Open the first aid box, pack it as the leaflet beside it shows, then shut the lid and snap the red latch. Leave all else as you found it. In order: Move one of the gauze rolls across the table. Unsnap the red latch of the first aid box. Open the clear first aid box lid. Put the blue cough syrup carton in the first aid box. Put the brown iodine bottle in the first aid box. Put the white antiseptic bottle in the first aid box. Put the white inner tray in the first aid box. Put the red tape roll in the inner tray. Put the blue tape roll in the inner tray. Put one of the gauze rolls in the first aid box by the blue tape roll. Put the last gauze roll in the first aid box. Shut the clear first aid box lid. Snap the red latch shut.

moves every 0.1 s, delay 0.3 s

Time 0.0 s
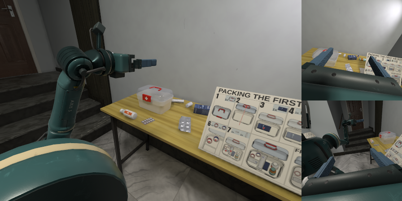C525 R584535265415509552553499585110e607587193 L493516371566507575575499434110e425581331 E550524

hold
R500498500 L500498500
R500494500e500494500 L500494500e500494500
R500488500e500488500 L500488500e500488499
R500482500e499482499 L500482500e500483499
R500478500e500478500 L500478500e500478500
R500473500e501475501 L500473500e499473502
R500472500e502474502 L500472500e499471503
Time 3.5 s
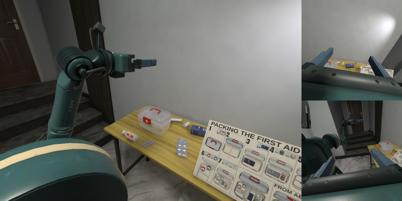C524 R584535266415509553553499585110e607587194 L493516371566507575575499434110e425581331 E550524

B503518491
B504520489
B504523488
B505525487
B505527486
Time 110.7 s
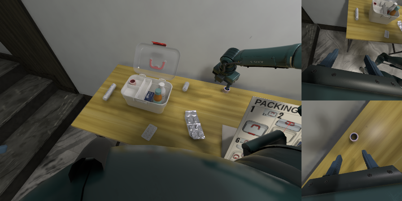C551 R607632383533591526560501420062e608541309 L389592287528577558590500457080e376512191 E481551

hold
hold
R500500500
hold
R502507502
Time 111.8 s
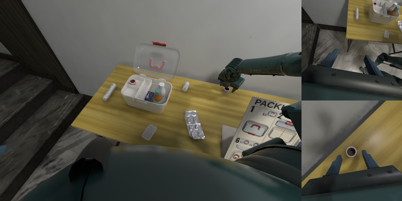C551 R615643386534590528563500423062e604547312 L390593287528577557590500457080e376512190 E481551

R502505502
hold
R499500500500500500465
hold
hold
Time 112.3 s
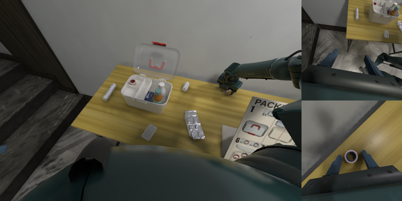C551 R617648388534590528563500423062e601551314 L390593287528577557590500457080e376512191 E481551

hold
hold
hold
hold
hold
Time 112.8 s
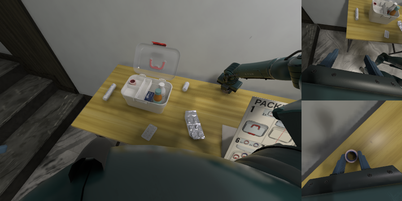C551 R616648387534590528563500423036e601551314 L390593287528577557590500457080e376512191 E481551

R500483500
R498468500500499500500
R488463496498494500500e517475488
R476468492497488500500e515479490
R467473490496484499500e513482489
R463478489495482499500
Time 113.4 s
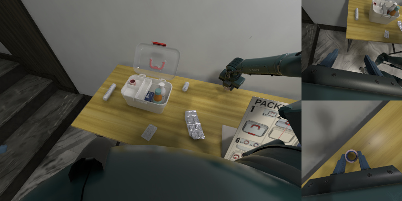C551 R614638387533590528566499425035e605545311 L390593287528577558590500456080e376512191 E481551

R460480490495481499500
R459481491495481500500
R460481491495481500500
R459481491495481499500
R458481492495482499500
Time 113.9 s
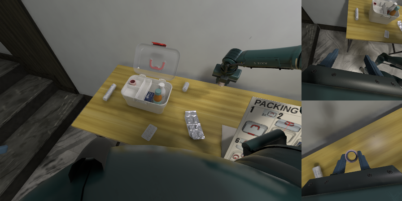C551 R595626382525592531587493450035e610539307 L390593287528577557590500456080e376513191 E481551

R457481493495482499500e493491507
R458483493495481499500e491491509
R458483493495481499500e491492509
R458484494495481500500e489493510
R458485493495481500500e485492513
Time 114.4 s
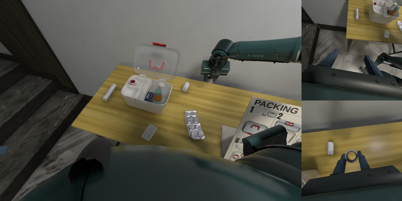C551 R573616378516594530598489483035e608535309 L390593287528577558590500456080e376513191 E481551

R458486493495481499500
R457486493495482499500
R457488494495482499500
R457490495495481499500
R457494497495481500500
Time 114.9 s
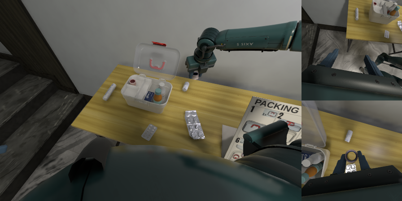C551 R548607374507597525597488522035e601530315 L390593287528577557590500457080e376512191 E481551

R457497500496481500500
R456500502496481499500
R455502505495481499500e462498518
R455506507495482499500
R456508509496482500500
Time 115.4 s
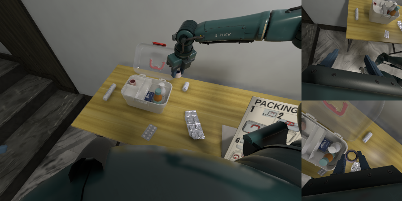C551 R526605373501598518583490555035e587529324 L389593287528577557590500457080e376512191 E481551

R456511509496481500500
R456511510496481499500
R456512510496481499500
R457513511496481499500
R458513511496481499500
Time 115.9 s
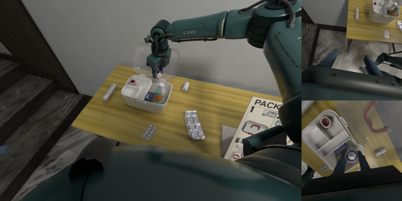C551 R505609378497600509563494578035e565533331 L390593287528577557590500457080e376512191 E481551

R461513510496482499500
R476508506497489500500
R492503502
hold
R501500501501500500500
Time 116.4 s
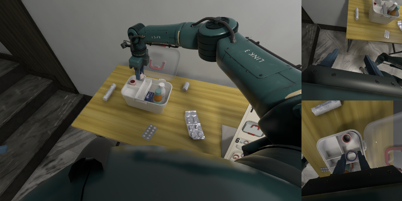C551 R485616382497600501536501593035e539543331 L390593287528577557590500457080e376512191 E481551

hold
R500501500
R500509500500499500500
R500519500
R499522500
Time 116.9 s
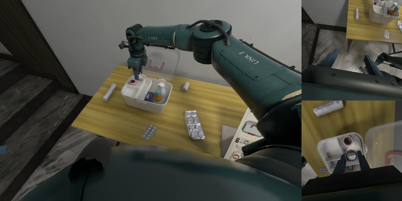C551 R485616383497600501536500593035e538543331 L390593287528577557590500457080e376513191 E481551

R498518501500500501500
R498512501501500504500
R499508502503500507500
R501507501504500510500
R501508500504500512500
